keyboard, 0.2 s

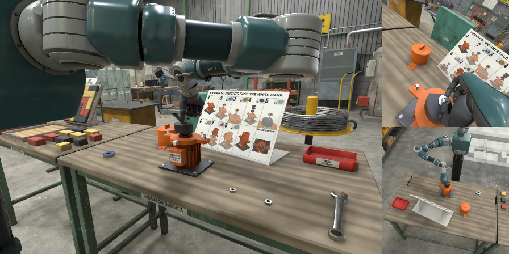R -29 166 774, -20 98 7, 32 0 95, 5, tips 18 33 106, 18 60 108, 7 44 63, -10 42 56, -22 42 51. Base. Camera 1190, -1 23 97, 100 4 0

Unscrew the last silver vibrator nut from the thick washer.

> q5 x5 thumb -2 -8 6 index -2 8 6
